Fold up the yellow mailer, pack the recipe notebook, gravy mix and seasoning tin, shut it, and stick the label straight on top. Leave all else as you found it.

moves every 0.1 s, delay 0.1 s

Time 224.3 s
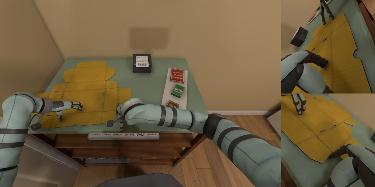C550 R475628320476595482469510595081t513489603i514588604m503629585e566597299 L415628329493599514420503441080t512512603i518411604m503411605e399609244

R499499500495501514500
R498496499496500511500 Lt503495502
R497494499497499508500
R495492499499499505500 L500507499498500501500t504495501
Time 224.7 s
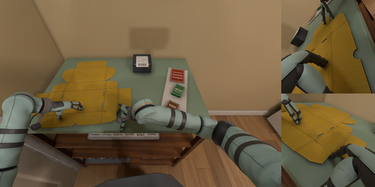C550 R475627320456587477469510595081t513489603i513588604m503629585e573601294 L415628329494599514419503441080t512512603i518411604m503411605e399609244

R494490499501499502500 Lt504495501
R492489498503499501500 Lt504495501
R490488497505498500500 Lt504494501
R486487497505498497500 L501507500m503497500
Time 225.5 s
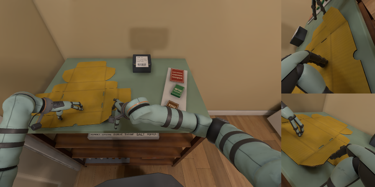C550 R469618320459590487471501596081t513489603i511588604m503629585e565599298 L414628329492599513420502440080t513509603i518411604m503410605e398609244

R474498498502495489500e468486514 Lt504497501
R476501499501491488500 Lm503499500
R478505500500487489500
R479506501500485491500 Lm502500500
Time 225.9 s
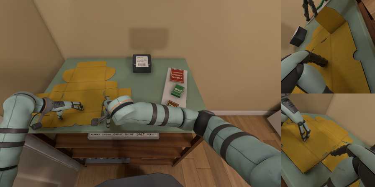C550 R461615319472596493465497594081t513489603i516596601m503629585e553594303 L415628329492599513420502440080t513509603i518411604m504409605e398609245

R482505502502484493500
R484508501503484494500 Lt502496500
R485511502503484494500 Lt501496500m499501501
R486515502503484495500
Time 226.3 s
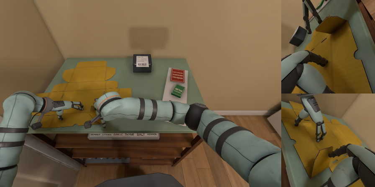C550 R454618319485599491445499583081t513489603i517590604m503629585e547589305 L415628329492599512420501441080t515509603i518411604m505409605e399609244

R489516502504486495500 Lm499502501
R493514502504489496500 Lt501497501
R496510502503491497500 Lm499503501
R499505502502494498500
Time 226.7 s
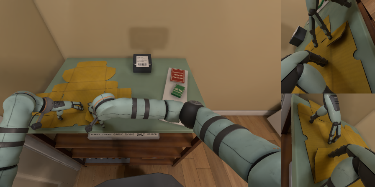C550 R449625320495600495429500570081t513490603i517589604m503629585e543587306 L415628329492599512419501441080t514509602i518410604m505408605e399609244

R500500501 Lt501496501m499503502
R502493500500499500500
R503488501500498500500 Lt500496500
R503488501500498500500 Lm498504501
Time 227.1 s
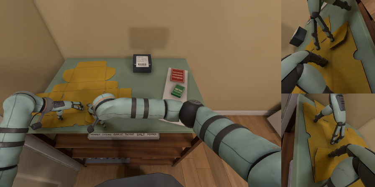C550 R449625321497600497425500566081t513490603i518589604m503629585e543586306 L415628329493599512419502441080t514509603i518411604m504409605e399609244

R503490501500498499500
R503489501501496499500 Lt500496501
R503486501502495499500 Lm498505502
R500485501502495498500
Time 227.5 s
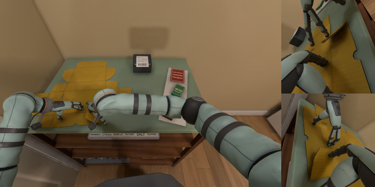C550 R451621321497600498422499562081t513490603i518589604m503629585e544584308 L415628329493599512419501441080t514509602i518411604m504409605e399609244

R496484501502494497500
R491483500503490497500 Lm499505501
R488482500504486497500 Lt500496501
R491484500504487498500 Lm499506501
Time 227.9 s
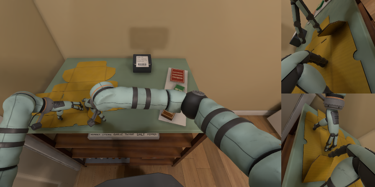C550 R449614321501600502415500553081t513489603i518589604m503629585e542578310 L415628329493599513419502441080t513510602i518411604m503409605e399609244

R494488500503490499500
R497493501
L498507500
R500499500500500500500
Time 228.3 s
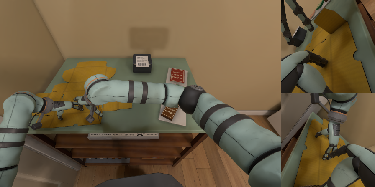C550 R447609321502600506408500540081t513489603i518589604m503629585e540574312 L415628329493599512419502441080t513510602i518411604m504409605e399609244

Lt499495501m499506502
hold
Lm498507502
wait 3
Lm499508502
hold
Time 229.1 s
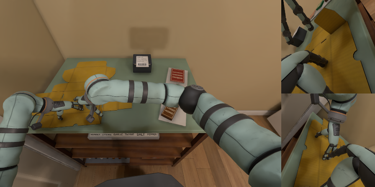C550 R447609321502600506408500540081t513489603i518589604m503629585e540574312 L415628329493599513419502441080t513510602i518411604m503409605e399609244

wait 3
Lt498496500
Lm499509501
hold
Lm499509502
Lm499509502
hold
Lt498496501
Lm500506502
Lm501505502
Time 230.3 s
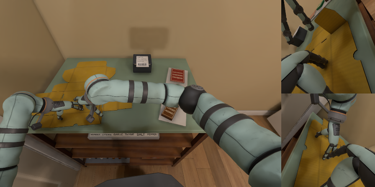C550 R447609321502600506408500540081t513489603i518589604m503629585e540574312 L415628329493599513420502441080t513510602i518411604m502413605e399609244

Lm501504502
Lm501503501
hold
Lt497496500m501502501
hold
Lm502501501
hold
Lm502501501
Lm502501501
Lm502500501
hold
hold
Lm502499501
hold
hold
Lm502499501
Lt496496500m502498500
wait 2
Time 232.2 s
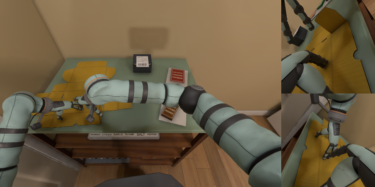C550 R447609321502600506408500540081t513489603i518589604m503629585e541574312 L415628329493599513420502440080t514508602i518411604m503411605e399609244

R501499502501497500500t500506501i500499500m500490509 L500503500m503498501
R502498503503494499500t500511501i500493501m500454520 L501499502
R504496503504490499500t500515501i500488501m500451518 L505495509
R507494502506486499500i500486501 L509492516t501503502m501497500
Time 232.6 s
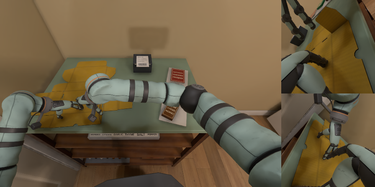C550 R448608322503600509406500534081t513497604i518584605m503601603e542574311 L416628329493599512420502440080t510505602i518411604m506411606e399609244

R509493503507484499500t500508500i500488500 L513492525t502504501m499499499
R509493503507483499500t500505500i500489500m500491500 L515495531t503504500m498501499e515494532
R508494503507483499500t500505500i500489500m500488500 L514498532
R508495503507484499500t500506500i500488500m500488500 L513500528t501501500
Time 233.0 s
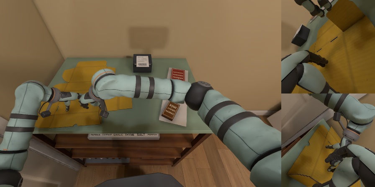C550 R451606324501598520400499510051t513508605i518568606m503575606e546572313 L420626341493599512419501441080t512510603i518411604m505410605e402606254

R509498503505488499500t500508500i500489500m500488500 L508504518m499500500
R509502502504491499500t500510500i500494500m500488500 L504507507
R508504501t500510500i500497500m500494500 L502507501
R506504500t500504500m500495500 L501507499
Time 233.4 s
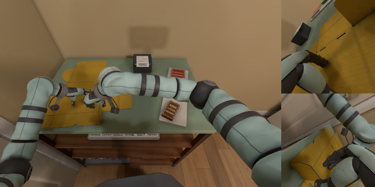C550 R454606325498596528400500493028t513517605i518557606m503559606e550571313 L423628348493599512419502441080t513511603i518411604m504411605e406604261

Rt500502500i500499500m500498500 L501507500
R502501501t500504499i500496499m500496499 L500507500
Rt500502500i500499500m500499500 L500507500
R500500501i500501500 Lt502498501m501498501
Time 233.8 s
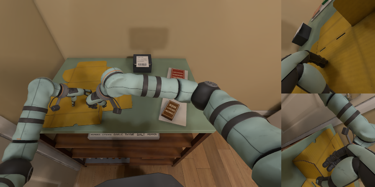C550 R455607326498596528400500493020t513522604i518554605m503556605e551572314 L423628349494599513419503441080t512512603i518411604m503411605e406605262

R500502500m500501500
R500505500i500501500
R500508500 Lt502497501m501497501
R501511500
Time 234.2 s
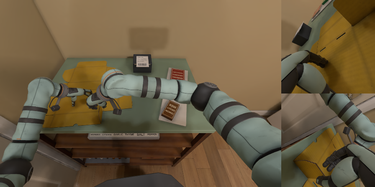C550 R455610326498596528400500493021t513522605i518556605m503556605e551574313 L423628349494599513419503441080t512512603i518411604m503411605e406605262

R501512501
R500511501
R500509500 Lt502496501
R500506500 Lm501496501
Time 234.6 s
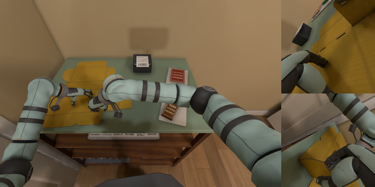C550 R455615326498596528400500493021t513522605i518556605m503556605e551576312 L423628349494599513419503441080t512512603i518411604m504411605e406605262

R501503501 Lt503496502
Lt503495502
Lm500496501
hold
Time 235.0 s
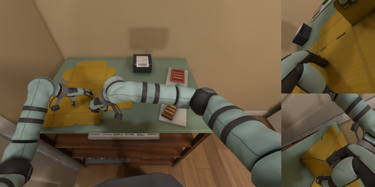C550 R455616326498596528400500493021t513522605i518556605m503556605e551577312 L423628349494599514419503441080t513511603i518411604m504411605e406605262

hold
hold
Lm500495500
R501500501
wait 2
Lm500495499
Lt503496501
R499499501t500506500i500495500m500495500
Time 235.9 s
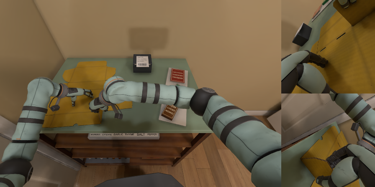C550 R455616327498596528400500493021t513522605i518556605m503556605e551578312 L423628349494599514419503441080t513511603i518411604m503410605e406605262

R497499500
R496499499t500506500i500494500m500495500
R497499499t500506500i500494500m500494500 Lt503494502
R497499500t500506500i500494500m500495500
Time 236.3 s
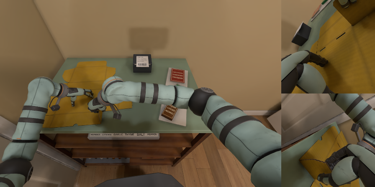C550 R453616326498596528400500493010t513528605i518550606m503551605e550577312 L423628349493599513419502441080t513512603i518411604m503408605e406605262

R497499500t500506500i500494500m500494500 Lt503493502m500499501
Rt500506500i500494500m500494500 Lm500500501
Rt500505498i500497498m500499499
Rt501513494i499492496m500497497 Lt503493502m500501501
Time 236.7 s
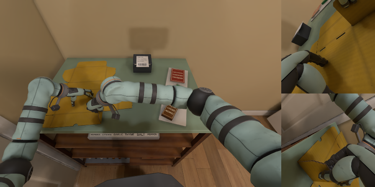C550 R452616326498596528400500493000t513532606i518545606m503545606e549577312 L423628349493599513419502441080t513512603i518411604m503407605e406605263

Rt502521490i499488494m501495496 Lm500502501
Rt503522490i499486494m501493497 Lt503492502
Rt503520491m501493497 Lt503491502m500503501
R500498501
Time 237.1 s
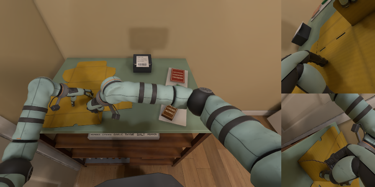C550 R452616326498596528400500493000t513535604i520544605m504546605e549577312 L423628349493599513419502441080t513512603i518411604m503407605e406605262

R500497502499500500500i496487493 Lt503490502m500504502
R500496505497500500500 Lt503491502m500505502
R500494509496500500500 Lt503493501
R499494513494500500500 Lt503494501m500506502
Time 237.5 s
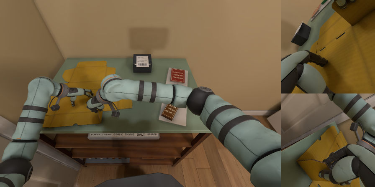C550 R452616328498597525400500493000t514534604i522544605m504545605e548577312 L423628349493599513419502441080t513510603i518411604m503407605e406605263

R499494516493500500500 Lt503496500m500507501
R499495519493500499500
R499497521492500499500 Lm502508501
R498499521492500500500 Lm503508502
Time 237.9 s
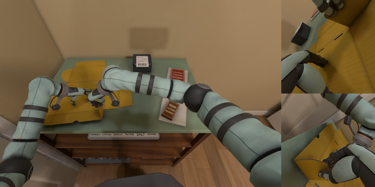C550 R451614334499599514400500493000t515534604i522543605m504546605e545574312 L423628349492599512419501441080t512509603i518410604m502408605e406604263

R498502521493500500500
R498505519494500499500 Lm503508502
R499507516495500499500
R500508513496500500500 Li501501501m503508502
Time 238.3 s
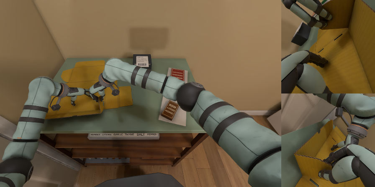C550 R450615342500600503400500492000t515534604i522543604m504546606e539572312 L423628349492599513420501441080t512508602i518410604m502409605e406605263

R500507509
R501506505499500499500 Lt505498500m503507501
R501505502 Li500499499
R501503499502501500500
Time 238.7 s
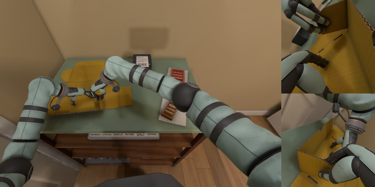C550 R450616344500600499400500492000t515534604i522543604m504546606e535571311 L423628349493599513419502441080t512508602i518412605m503412605e406605263

R501500494504501500500 Lt506498501i499498499
R502498490505500500500 Li499497499m502504502
R502497489506500500500t502521490i495487494m500492495 Li500496499
R502497488506500500500 Lt506498501m502502502
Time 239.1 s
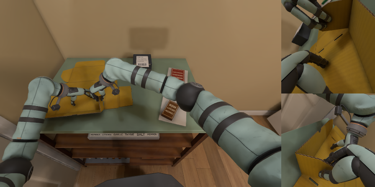C550 R450615341499600504400500493000t514534604i521543604m504546605e538572312 L423628349493599513419502441080t512508602i517412605m504413605e406605263

R502497487506500500500 Li500499499m501502501
R501497490504500500500i501489495 Lm501501501
R500498495
Lm501500501
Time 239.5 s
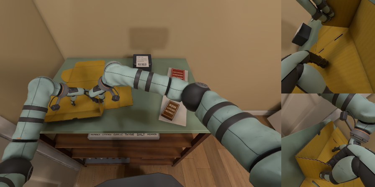C550 R451614337499599511400500493000t512534604i516544605m504545605e543573313 L423628349493599513419502441080t513508603i517413605m504413606e406605262

R500498499 Lm500499501
hold
Lt506499500m500498501
hold
Lm500497500
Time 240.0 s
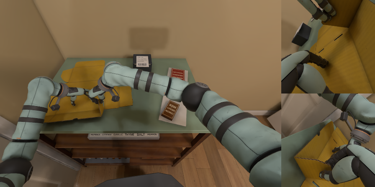C550 R451614337499599511400500493000t513534604i517544605m504545605e543573313 L423628349493599513419502441080t513508603i517413605m504413606e406605262

hold
Lt507499500m500497500
Li501497499m500496500
Lm499496500
Li501496499
Lm499496500
Lm499495500
Li500501500
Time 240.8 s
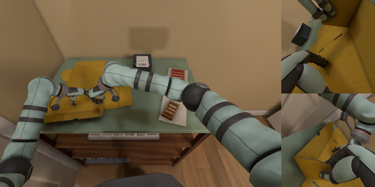C550 R451614337499599511400500493000t513534604i517544605m504545605e543573313 L423628349493599513419502441080t513507603i518410604m504412605e406604263

hold
Lm499495500
Lt508500500
L500505499
L500500499
L500495498
L501489498t505499500
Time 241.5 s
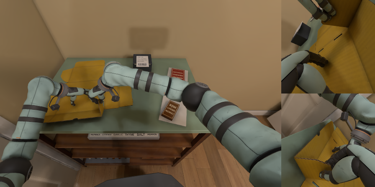C550 R451614336499599511400500493000t513534604i517544605m504545605e544572312 L423628349492599512419501441080t516508603i518411604m503408605e406604262

R505498502501498500500 L504487501500498500500t497501501m501502500
R511498508501495500500 L507490504500495500500t494503501m501503500
R516499509500495500500t504522490i499488495m500494497 L510494507500495500500t494503500
R520500506499497500500 L513496508500497500500t496502500m500502500
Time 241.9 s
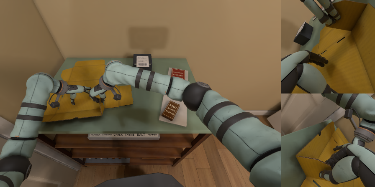C550 R454614339499599512401500488000t513534604i517544605m504545604e546572312 L425624350492599511422501437080t516510603i518411604m504409605e407603264

R523499503499498500500 L516498508501498500500
R526499503500498500500 L518499509501498500500e514501509
R527499503500498500500 L519498509500498500500e515500511
R527499503500498500500 L519498509500498500500
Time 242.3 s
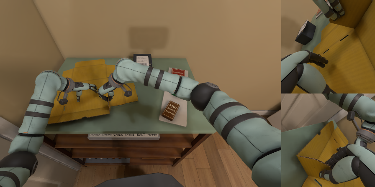C550 R462614340498599512401500485000t513534604i517544605m504545604e553573313 L430624353492599511424501435080t513511603i518411604m503410605e410603266

R525499503500498500500 L517499508500498500500
R522498503500498500500 L515499507500498500500
R516499502 L511498505
R510499500 L507498503501499500500
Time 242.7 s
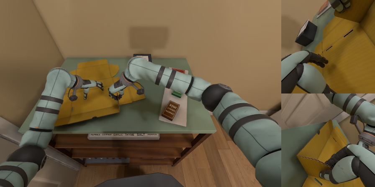C550 R473614342497599512402500482000t513534604i517544605m504545604e562574312 L437624358492599511426501433080t513511603i518411604m503410605e414602270

R506499500
L501499499
hold
hold
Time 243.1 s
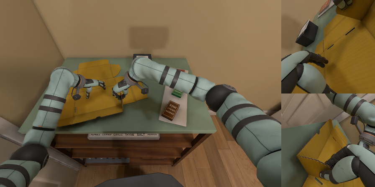C550 R476614343497599512402500482000t513534604i517544605m504545604e564574312 L439624359492599511427502432080t513511603i518411604m503410605e416602271

hold
hold
R500498497
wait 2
R502499493 L502498495500501500500
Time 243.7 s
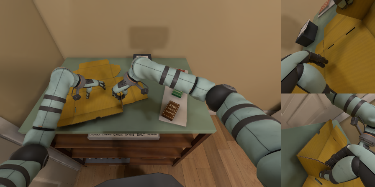C550 R476614342497599512402500481000t513534604i517544605m504545604e564574312 L439624359492599511427502432080t513511603i518411604m503410605e416602271

R503499487500502500500 L504498491500502500500
R504498481500503500500e510498499 L505498486500503500500
R504498476499504500500m499495498 L506499483500504500500
R504498479499504500500 L506499485500504500500
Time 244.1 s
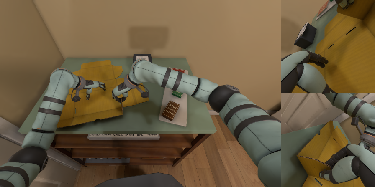C550 R477614338498599512401500484000t513534604i517544605m504545604e568574311 L440624355492599512425502434080t513511603i518411604m503410605e415604269

R503499485 L504499489
R502499492500501500500 L502498495
hold
hold
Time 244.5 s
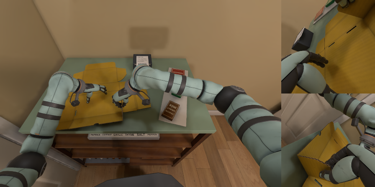C550 R478614331498599512401499488000t513534604i517544605m503545604e571575311 L442624351492599512423502437080t513511603i518411604m503410605e414605266

L500498499500501500500
hold
hold
Rt502517493i500490496m501497499 L501499499
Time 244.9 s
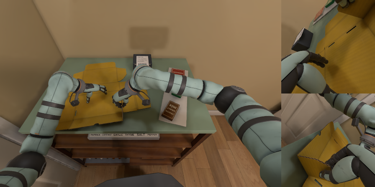C550 R478614331498599512401499488000t513534604i517544605m503545604e571575311 L442624351492599512422502437080t513511603i518411604m503410605e414605266

Rt501506498i500497499m500499500
Rt500499500i500501500m500501500
Rt500499500
Rt500499500i499502500m500502500
Rt500498500i499503500m500503500
Rt500495500i500507500m500506500
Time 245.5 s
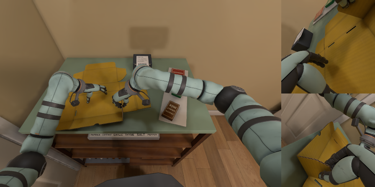C550 R478614331498599512401500488003t513532605i517546605m503547605e571575311 L442624351492599512422501437080t513511603i518411604m503410605e414605266

Rt500489500i501511500m500511501
Rt500485500i501515500m500515501
Rt500482500i501517500m500517501
Rt500482500i500518500m500518500
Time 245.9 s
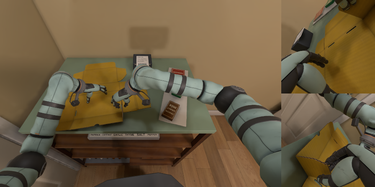C550 R478614331498599512401500488028t513520605i517560606m503560605e571575311 L442624351492599512422501437080t513511603i518411604m503410605e414605266

Rt500481500i500518500m500519500
Rt500481499i500518499m501519499
Rt500484498i500514499m501515500
Ri500509498
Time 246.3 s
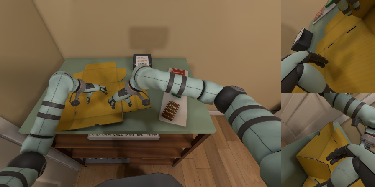C550 R478614331498599512401500488069t513499605i518580606m503581606e571575311 L442624351492599512422501437080t513511603i518411604m503410605e414605266

Ri500504499
hold
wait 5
R500498499
R500493499
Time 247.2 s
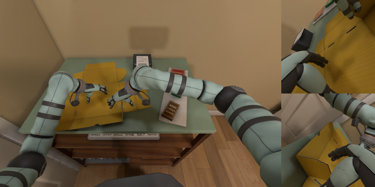C550 R478614331498599512401500488081t513490603i518589604m504590606e571575311 L442624351492599512422501437080t513511603i518411604m503410605e414605266

R500487499 L499498499
R501477499 L497499502500499500500
R501470500500501500500 L493500506
R502475504499507500500 L489501511500498500500
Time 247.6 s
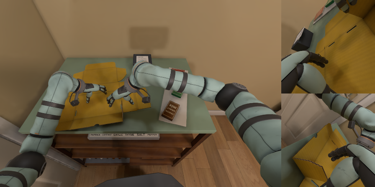C550 R478607331498599512401500488081t513490603i518589604m504590606e571569313 L441624352492599512423501437080t513511603i518411604m503410605e414605267

R504483509498513499500 L486502514500498500500
R505491513497518499500 L486503513500498500500
R506497515497521500500 L488504511501498500500
R507498516497522500500 L493507506
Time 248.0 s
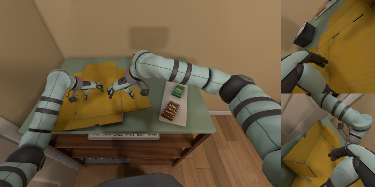C550 R479601336501600508400501510081t513490603i518589604m504590606e573565314 L435626358492599511424501435080t513511603i518411604m503410605e413602270

R507498516497522500500 L498508501
R507499516497522500500 L500507499
R507499516497522500500 L500507499t500499500
R507499518496522499500
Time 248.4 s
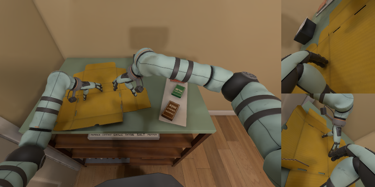C550 R482601343503600503408502539081t513490603i518589604m504590606e573563315 L434628360493599512425503434080t513511603i518411604m503410605e413602271

R508500520496522499500
R510504525496522500500 Lt501498501
R513506530496522501500 Lt501497501
R516508534496522501500
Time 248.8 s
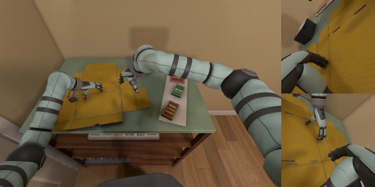C550 R485602352503600495426506567081t513490603i518589604m504590606e571561316 L434628360492599513425503434080t512512602i518411604m503411605e413602271

R517511534496521501500
R515518529497518500500 Lt501496501m501499501
R511527523499515500500
R506534514500511499500 Lt501495502i499500500
